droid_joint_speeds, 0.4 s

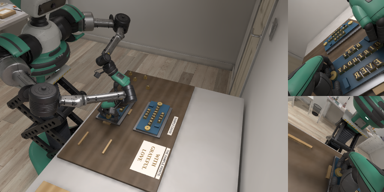R joints 93 29 -98 78 120 -99 -122, 442 -107 34, -4 0 -100, -99 17 4, 15, tips 17 26 106, 17 70 108, 6 44 74, -10 40 66, -22 39 59. L joints 89 47 -101 131 32 -81 93, 432 79 33, 4 1 -100, -100 1 -4, 17, tips 16 -26 106, 17 -72 109, 6 -44 74, -10 -40 66, -22 -39 60. Torso joints 214. Base. Camera 859 -798 832, -26 73 -63, 93 35 3

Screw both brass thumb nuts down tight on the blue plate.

[-0.03, -0.05, 0.03, 0.10, 0.00, 0.07, 0.14, 0.85, 0.000, 0.000, 0.000, 0.000, -0.003, 0.000, 0.000, 0.000, 0.000, 0.000, 0.000, 0.000, 0.000, 0.000, 0.000, 0.05, 0.17, -0.03, -0.03, 0.03, 0.17, -0.12, 0.85, 0.003, -0.001, 0.000, 0.000, 0.000, 0.001, 0.000, 0.000, 0.000, 0.000, 0.000, 0.000, 0.000, 0.000, 0.000, 0.001, -0.001, -0.001, -0.003]
